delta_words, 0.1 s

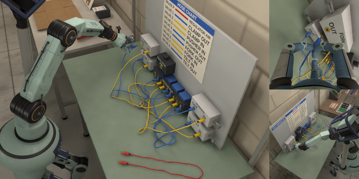R -25 951 1362, 67 70 25, 64 -37 -67, 2, tips 0 -10 133, 6 3 129, -8 7 133. Base. Camera 1105, 0 70 72, 100 0 0

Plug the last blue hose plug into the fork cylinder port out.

R right 13 down 1 away 7 tipaway 1 cw 2 tipright 1 close 2t500505496i498499498m507494493 B500500500
